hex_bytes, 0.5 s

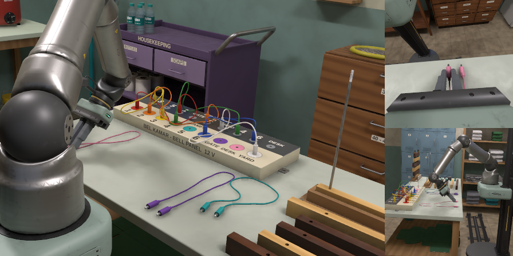R -291 529 1164, -46 72 -52, -74 1 67, 11. Camera 573, 2 37 93, 100 -6 0

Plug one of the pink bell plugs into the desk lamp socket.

89452532C8083EC7E6FEE
